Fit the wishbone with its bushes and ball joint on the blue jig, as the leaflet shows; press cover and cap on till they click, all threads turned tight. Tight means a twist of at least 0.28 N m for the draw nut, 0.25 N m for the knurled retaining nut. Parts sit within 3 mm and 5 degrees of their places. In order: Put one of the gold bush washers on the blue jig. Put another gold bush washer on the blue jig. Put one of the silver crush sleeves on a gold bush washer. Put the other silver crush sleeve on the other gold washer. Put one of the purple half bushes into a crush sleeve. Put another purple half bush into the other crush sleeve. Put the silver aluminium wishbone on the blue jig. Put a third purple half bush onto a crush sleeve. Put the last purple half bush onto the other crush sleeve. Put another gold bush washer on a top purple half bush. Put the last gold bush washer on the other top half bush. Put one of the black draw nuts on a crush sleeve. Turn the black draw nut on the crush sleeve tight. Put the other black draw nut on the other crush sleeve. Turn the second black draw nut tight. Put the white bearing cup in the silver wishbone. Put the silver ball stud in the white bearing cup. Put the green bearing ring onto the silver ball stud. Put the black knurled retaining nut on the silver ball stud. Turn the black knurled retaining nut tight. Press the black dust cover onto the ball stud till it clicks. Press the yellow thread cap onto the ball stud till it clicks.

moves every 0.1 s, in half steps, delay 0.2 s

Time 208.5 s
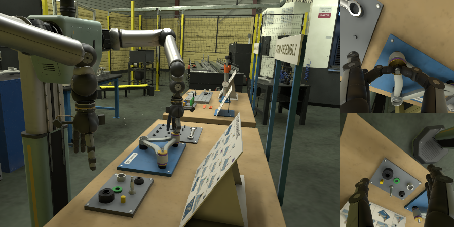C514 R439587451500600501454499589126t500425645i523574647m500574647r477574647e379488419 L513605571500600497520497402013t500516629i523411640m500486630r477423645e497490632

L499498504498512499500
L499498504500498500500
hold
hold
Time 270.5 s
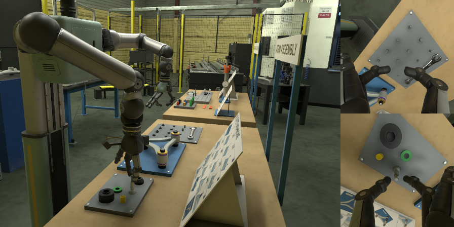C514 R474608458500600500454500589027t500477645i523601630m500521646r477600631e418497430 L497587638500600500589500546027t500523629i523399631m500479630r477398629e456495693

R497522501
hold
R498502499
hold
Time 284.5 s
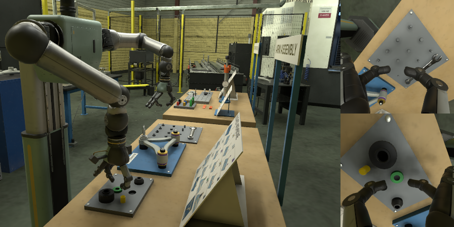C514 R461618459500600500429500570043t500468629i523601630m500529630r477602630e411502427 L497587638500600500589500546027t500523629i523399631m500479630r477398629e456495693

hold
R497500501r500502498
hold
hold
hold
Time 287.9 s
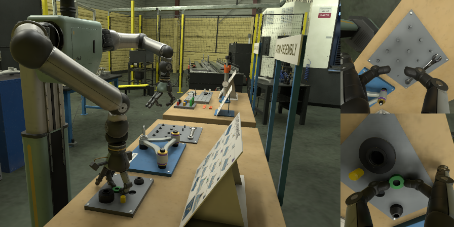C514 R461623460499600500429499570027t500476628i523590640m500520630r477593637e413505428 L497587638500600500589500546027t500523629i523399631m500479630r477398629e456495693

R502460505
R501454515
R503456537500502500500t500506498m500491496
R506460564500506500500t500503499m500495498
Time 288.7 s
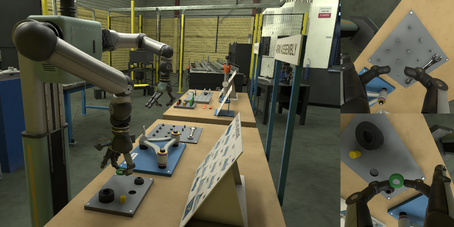C514 R463609476500600500432500574027t500476628i523587641m500520630r477588641e421499431 L497587638500600500589500546027t500523629i523399631m500479630r477398629e456495693

R509468597500508500500t500505498m500494498
R511468598500508500500m500493498
R511468600502508501500t500505498m500492497e567488563
R511468600502508501500
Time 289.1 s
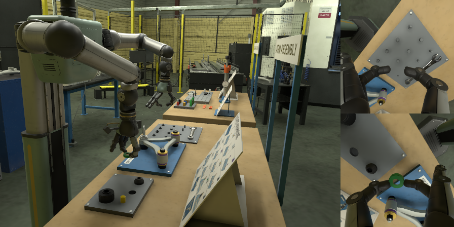C514 R466602497500600500437500578027t500476629i523587641m500520630r477588641e435498442 L498587638500600500589500546027t500523629i523399631m500479630r477398629e456495693

R511468598500508500500t500506498m500491497e563476578
R509468597500508500500t500506497m500491496e559466583
R509466597500510500500e552472585
R509466597502510501500t500507497m500490496e544466589
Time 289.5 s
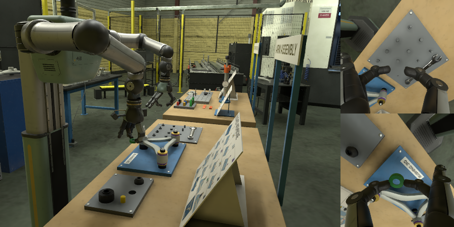C514 R469595519500600500442500582027t500476629i523587641m500520630r477588641e449493459 L498587638500600500589500546027t500523629i523399631m500479630r477398629e456495694

R509468597502508501500e539462593
R512468596501508498500e532472593
R511468593501508498500e525470590
R508470588500508500500e518466592
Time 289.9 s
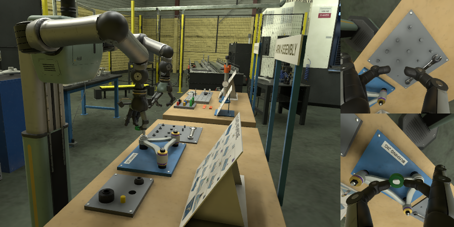C514 R472588541500600500448500585027t500476629i523587641m500520630r477588641e458486479 L498587638500600500589500546027t500523629i523399631m500479630r477398629e456495693

R506478572500506500500e512480572
R503492550503504499500e507498551
R501506526
R498514510
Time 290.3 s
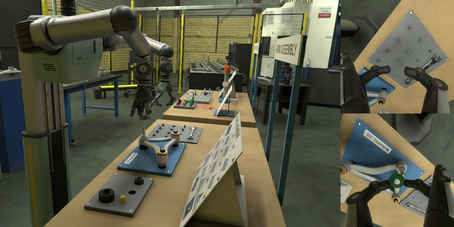C514 R475583559500600500453500588027t500476629i523587641m500520630r477588641e461481494 L497587638500600500589500546027t500523629i523399631m500479630r477398629e456495693

R497514501500500500500
R498508499
hold
R496500501
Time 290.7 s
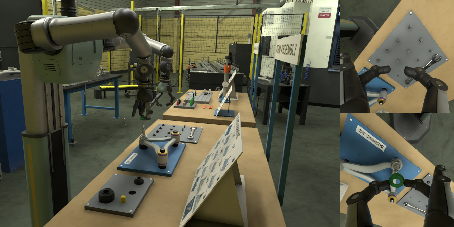C514 R475586561500600500453500588027t500476629i523587641m500520630r477588641e462483496 L498587638500600500589500546027t500523629i523399631m500479630r477398629e456495693

hold
hold
hold
hold
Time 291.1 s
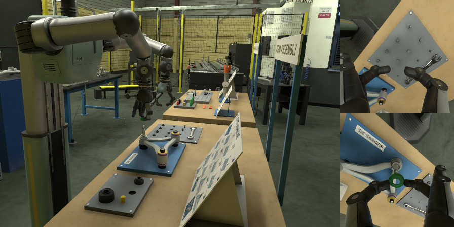C514 R475586562500600500453500588027t500476629i523587641m500520630r477588641e462483496 L498587638500600500589500546027t500523629i523399631m500479630r477398629e456495693

hold
R497498497
hold
hold
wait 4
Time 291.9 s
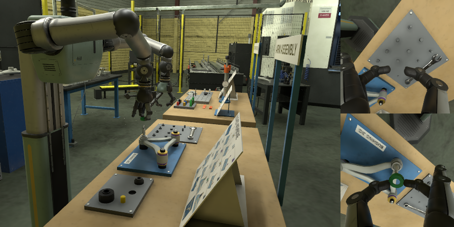C514 R475586561500600500453500588027t500476629i523587641m500520630r477588641e462483496 L498587638500600500589500546027t500523629i523399631m500479630r477398629e456495693

R498518499494500498500
R498538499487500495500
R498546499486500493500
R500546500486500493500
R498544499
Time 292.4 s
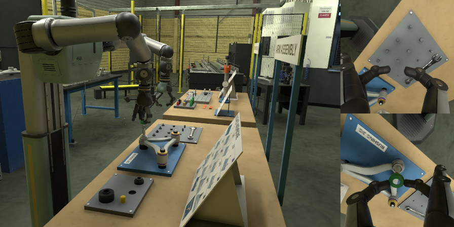C514 R475593561503600493453508588027t500476629i523587641m500520631r477588641e463487503 L498587638500600500589500546027t500523629i523399631m500479630r477398629e456495693

R496538499
R497532497
R497526497
R496518499
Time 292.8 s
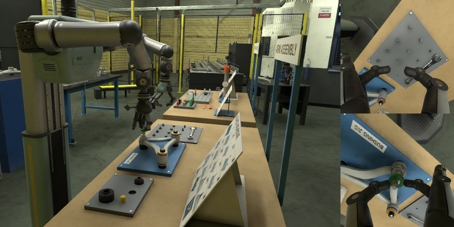C514 R475602561504599489454512588027t500476629i523587641m500520631r477588641e463492507 L498587638500600500589500546027t500523629i523399631m500479630r477398629e456495693

hold
R498500499
hold
hold
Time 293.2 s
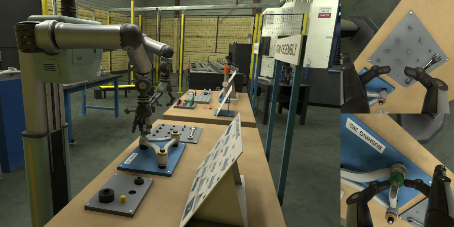C514 R475604561504599489454512588027t500476629i523587641m500520631r477588641e463494508 L498587638500600500589500546027t500523629i523399631m500479630r477398629e456495693

hold
R497502497
R496506499
R498508499
R498508499498500499500
hold
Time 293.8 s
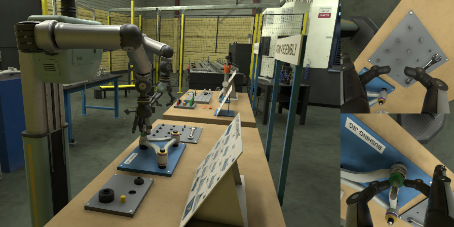C514 R475605561504599489454511588027t500476629i523587641m500520631r477588641e463495508 L498587638500600500589500546027t500523629i523399631m500479630r477398629e456495693

R496500499
hold
hold
hold
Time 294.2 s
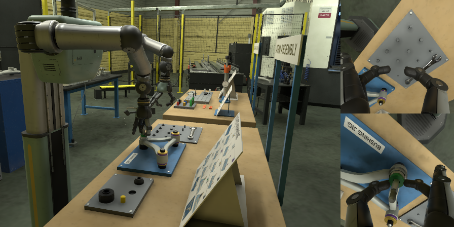C514 R475606561504599488454512588027t500476629i523587641m500520630r477588641e463495509 L498587638500600500589500546027t500523629i523399631m500479630r477398629e456495693

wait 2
Rt500503498m500495498
R498500499t500501500i500501500m500499500r500501500
Rt500499500m500501500
Rt500499500
Rt500498500m500502500r500500501
Rt500498500i500499501m500502500
Rt500494500i500499501m500505500r500501500
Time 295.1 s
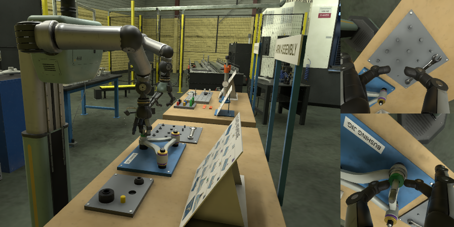C514 R475607561504599488454512588028t500475629i523587641m500521631r477588640e463496509 L498587638500600500589500546027t500523629i523399631m500479630r477398629e456495693

Rt500495500i500507495m500505500r500507495
Rt500497500r500506496
Ri500512491r500510492
Rt500501500r500509493
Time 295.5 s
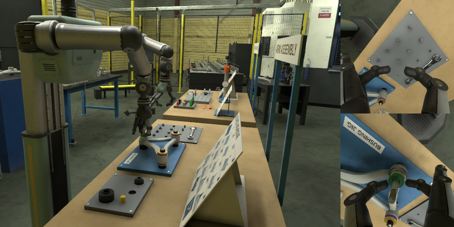C514 R475607561504599488454512588037t500471629i523590640m500526631r477591638e463496509 L498587638500600500589500546027t500523629i523399631m500479630r477398629e456495693

Rt500501500
R497486497r500507494
R497464497i500504496r500504496
R498446499i500503497r500503497e499462491
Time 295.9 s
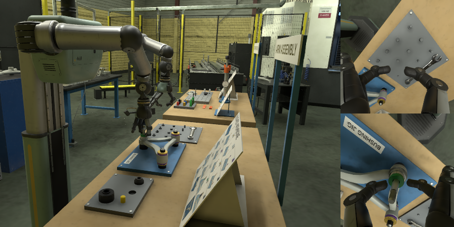C514 R475606561504599488454512588038t500471629i523599632m500527631r477599633e463495508 L498587638500600500589500546027t500523629i523399631m500479630r477398629e456495693

R498436499i500503497e497452490
R499436497i500503498r500504496
R496444499r500504496
R496460499i500503497
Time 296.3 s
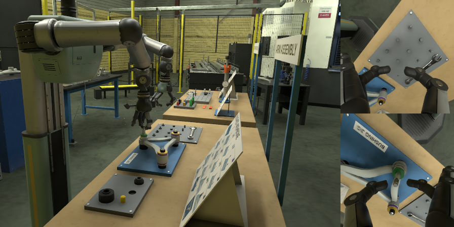C514 R475595561505599489454512588038t500471629i523599632m500527631r477600632e463486506 L498587638500600500589500546027t500523629i523399631m500479630r477398629e456495693

R499480497
Ri500501499
hold
hold
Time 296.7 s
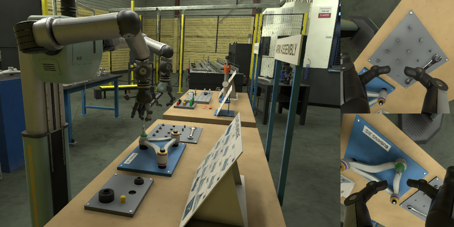C514 R475588561505599489454512588038t500471629i523602629m500527631r477600632e462483505 L497587638500600500589500546027t500523629i523399631m500479630r477398629e456495693

Rt500498502i500499501m500502502r500503497
Rt500489511i500492506m500512510r500496503
Rt500472517i500482512m500529516r500485509
Rt500463514i500476515m500535514r500482511
Rt500465506i500479511m500529506r500483509
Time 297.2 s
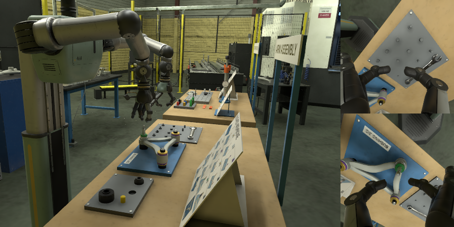C514 R475588561504599488454512588062t500461639i523595635m500540641r477593637e462483505 L498587638500600500589500546027t500523629i523399631m500479630r477398629e456495693

Rt500476500i500487507r500488506
Ri500494503m500510499
Rt500496499
Rr500498500
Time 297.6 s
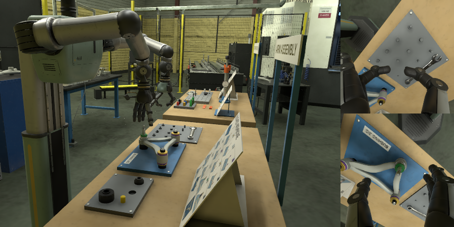C514 R475588561504599488454512588126t500425645i523575646m500570647r477576646e462483505 L498587638500600500589500546027t500523629i523399631m500479630r477398629e456495693

R497488497t500503500i500496500m500495500r500496500e497484501
R496466494t500507500i500493500m500491500r500493500e492458499
R494458483500496500500t500509500i500490500m500489500r500491500e490450488
R491468465502488501500t500510499i500490499m500490499r500490499e490464469
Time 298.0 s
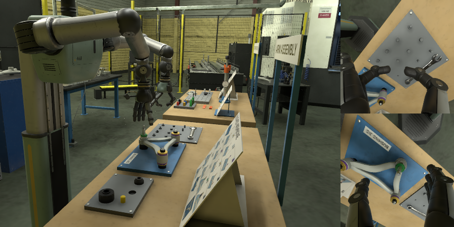C514 R475585561505599489454512588123t500428646i523570647m500568647r477570647e461479505 L498587638500600500589500546027t500523629i523399631m500479630r477398629e456495693

R488488440501478503500t500509499i500490499m500490499r500490499e491480442
R484508415501472503500t500508500i500490500m500490500r500490500e490492422
R482520402503468503500t500507500i500490500m500489500r500489500e485496412
R480524397501464503500t500507500i500489500m500489500r500489500e482510404
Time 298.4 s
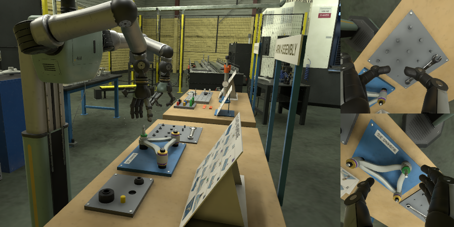C514 R473582549505599490441511580099t500439645i523557646m500555646r477557646e459473493 L497587638500600500589500546027t500523629i523399631m500479630r477398629e456495693

R479524399501464503500t500507499i500488500m500488500r500488500
R479524399501464504500t500508499i500488500m500495500r500489500
R480522397501464504500t500508499i500495500m500495500r500495500
R480524397501466503500t500509500i500496500m500496500r500495500
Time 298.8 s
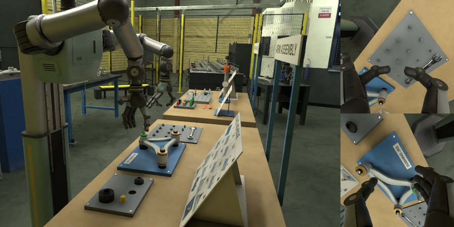C514 R469587527505600493422508561078t500447645i523543646m500543647r477544647e453475472 L498587638500600500589500546027t500523629i523399631m500479630r477398629e456495693

R482524398503466503500t500510500
R481524400503464503500t500501500i500497500m500498500e441516410
R480522397501464503500t500506500i500495500m500495500r500495500e429540402
R480524397501464503500t500502500i500499500m500499500r500499500e419558400
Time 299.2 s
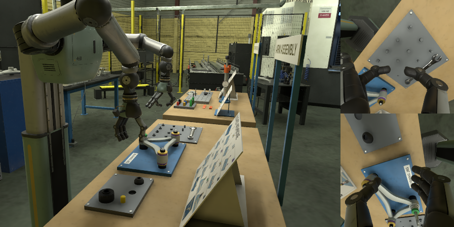C514 R466593505504600496408505539066t500455645i523540646m500539647r477539647e442477452 L498587638500600500589500546027t500523629i523399631m500479630r477398629e456495694

R480524397501464503500e414558414
R480524397501464503500t500502500m500502500r500502500e413544428
R481524400501464503500t500502500e415538441
R482524398501464503500e416532450
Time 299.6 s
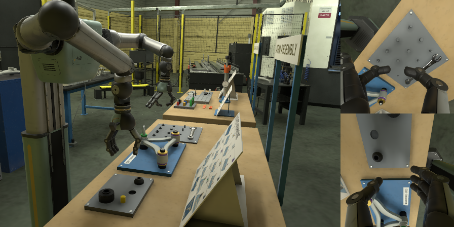C514 R461598482503600498401503513063t500457645i523538646m500538647r477538647e423488433 L497587638500600500589500546027t500523629i523399631m500479630r477398629e456495694

R480524397499462502500e423526461
R482524398499462502500e428526470 Le506500496
R483524407501466503500
R484522415501470503500
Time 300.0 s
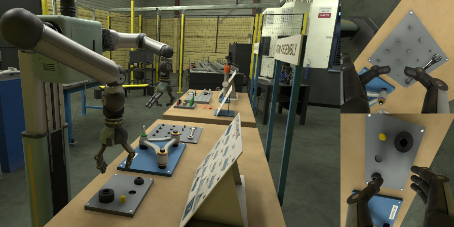C514 R458604460501600499401501485063t500459645i523538646m500539647r477539647e405495424 L497587638500600500589500546027t500523629i523399631m500479630r477398629e456495693

R488524438500476500500
R493528468500488500500
R496524488500496500500
R499514497
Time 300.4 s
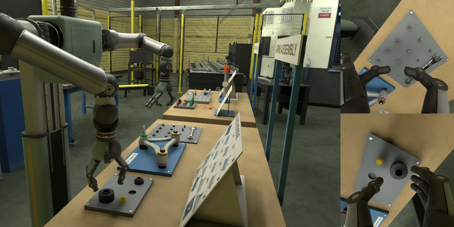C514 R455610446500600500405500469063t500459645i523538646m500539647r477539647e398497422 L497587638500600500589500546027t500523629i523399631m500479630r477398629e456495693

R498506499
hold
hold
hold
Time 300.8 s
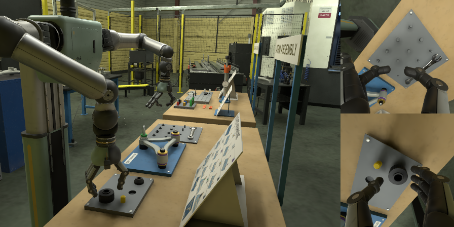C514 R455612446500600500405500468063t500459645i523538646m500539647r477539647e399498422 L498587638500600500589500546027t500523629i523399631m500479630r477398629e456495693

R498498499
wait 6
R499498502
hold
hold
R497500501
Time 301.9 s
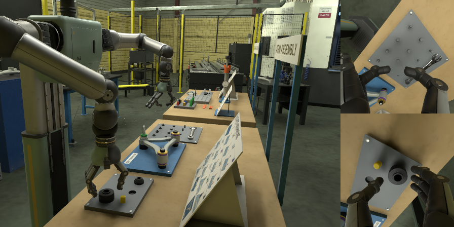C514 R455612446500600500405500468063t500459645i523538646m500539647r477539647e399498422 L497587638500600500589500546027t500523629i523399631m500479630r477398629e456495693

hold
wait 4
R497508501
R497520501
R498524499e506518502
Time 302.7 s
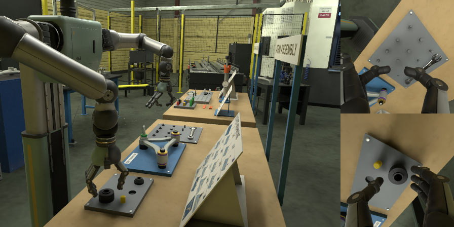C514 R455613446500600500405500468063t500459645i523538646m500539647r477539647e399499422 L497587638500600500589500546027t500523629i523399631m500479630r477398629e456495693

R498518499e502520501
R496510501e502514501 Le505496498
Re504504501
hold
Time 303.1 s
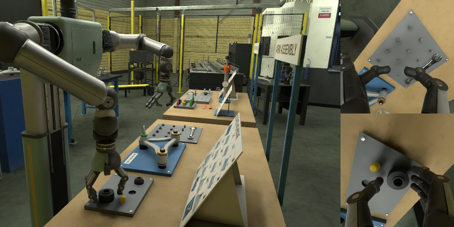C514 R455617446500600500405500468063t500459645i523538646m500539647r477539647e399502422 L497587638500600500589500546027t500523629i523399631m500479630r477398629e456495694

Rt500502500i500498500m500498500r500498500
Rt500505500i500495500m500495500r500495500
Rt500508500i500491500m500491500r500491500
Rt500511500i500489500m500489500r500489500
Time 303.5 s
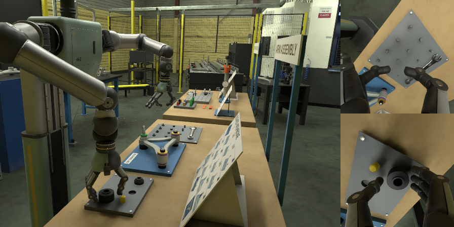C514 R455617446500600500405500468060t500460645i523537646m500537647r477537647e399502422 L497587638500600500589500546027t500523629i523399631m500479630r477398629e456495694

Rt500512500i500489500m500488500r500488500
Rt500501500i500501500m500500499r500501500
Rt500505498i500501499m500498499r500501499
Rt500511497i500499499m500494498r500499499
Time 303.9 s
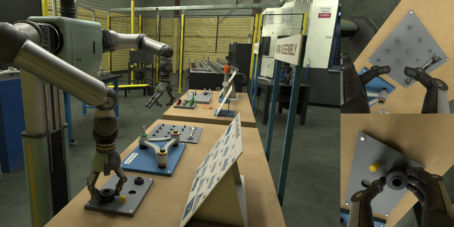C514 R455617446500600500405500468046t500467645i523526647m500531647r477526647e399502422 L497587638500600500589500546027t500523629i523399631m500479630r477398629e456495694

Rt500514496i500495498m500492498r500495498
R498498499t500512497i500495499m500491498
Rt500513497i500493499m500486498r500494499
Rt500513497m500484497r500495500
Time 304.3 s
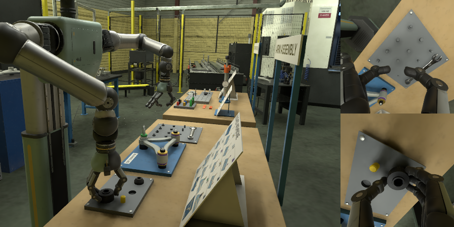C514 R455617446500600500405500468044t500471644i523525645m500533646r477524645e399502422 L497587638500600500589500546027t500523629i523399631m500479630r477398629e456495694

Rm500483497
R500496500t500514497i500494499
R499480502
R499462504
R500454513500494500500
R503452527500488500500
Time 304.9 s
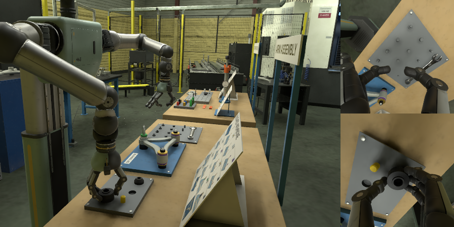C514 R455614446500600500405500468044t500471645i523524646m500532647r477522645e398501422 L498587638500600500589500546027t500523629i523399631m500479630r477398629e456495694

R508458554500472500500
R512466579500456500500
R515472593500448500500
R514472601500446500500
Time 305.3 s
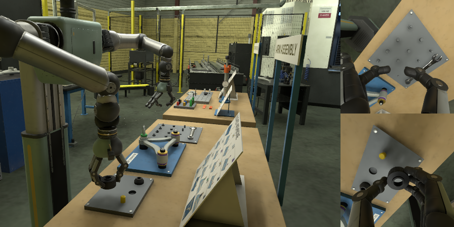C514 R456605455500600500411500454044t500471645i523524646m500532647r477522645e402497423 L497587638500600500589500546027t500523629i523399631m500479630r477398629e456495694

R514472603500446500500
R514472601500446500500e579484539
R514474601500446500500e583480547
R514474601502448501500e582482555
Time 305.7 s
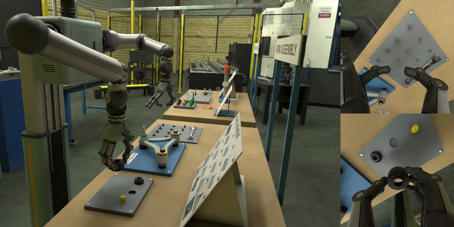C514 R460600476500600500437500422044t500471645i523524646m500532647r477522645e418495430 L498587638500600500589500546027t500523629i523399631m500479630r477398629e456495694

R512472600502446501500
R513472598500446500500
R514472601500446500500
R514472601502448501500
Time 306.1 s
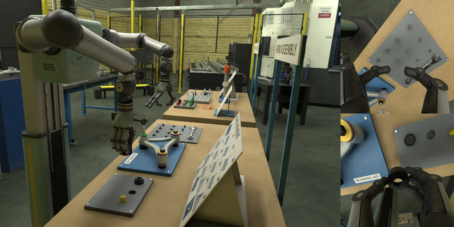C514 R464594498500600500473500404044t500471645i523524646m500532647r477522645e435491442 L498587638500600500589500546027t500523629i523399631m500479630r477398629e456494693

R514472601502446501500
R513474598502446501500e556474586
R514472601503446499500e551454599
R513472598501446498500e543452603
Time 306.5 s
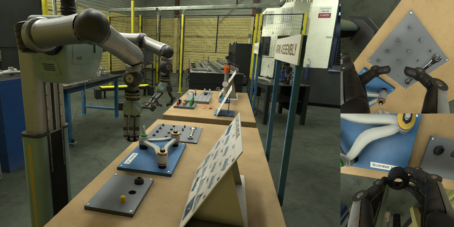C514 R468589521499600500514500401044t500471645i523524646m500532647r477522645e449487460 L498587638500600500589500546027t500523629i523399631m500479630r477398629e456495693

R513472598501446498500
R513472598502448501500
R513474592502450501500
R512478583501454498500
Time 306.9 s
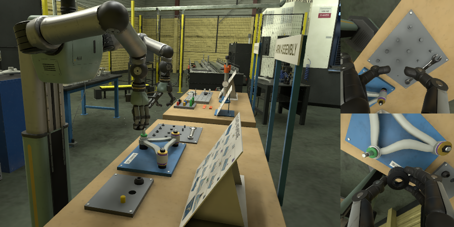C514 R471583543500600500552500415044t500471645i523524646m500532647r477522645e458479481 L498587638500600500589500546027t500523629i523399631m500479630r477398629e456495693

R507488562501466498500
R503500537503478499500
R501510515503488499500
R499516504r500497499
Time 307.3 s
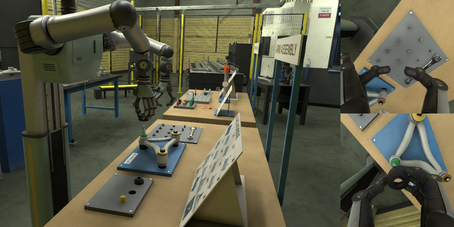C514 R474580558500600499574500433044t500471645i523524646m500532647r477522645e460477493 L498587638500600500589500546027t500523629i523399631m500479630r477398629e456495693

R497512501
hold
hold
R496498499
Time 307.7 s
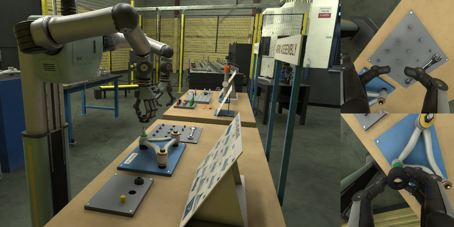C514 R475583561500600500577500437044t500471645i523524646m500532647r477522645e461479496 L498587638500600500589500546027t500523629i523399631m500479630r477398629e456495693

hold
hold
hold
hold
R497496497
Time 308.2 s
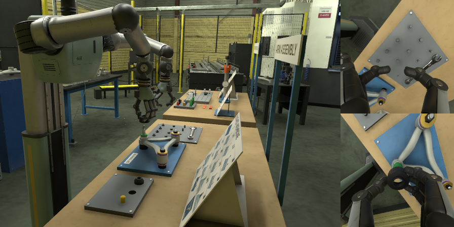C514 R475583561500600500577500437044t500471645i523524646m500532647r477522645e461479496 L498587638500600500589500546027t500523629i523399631m500479630r477398629e456495693

R497496497498500499500
hold
hold
hold
hold
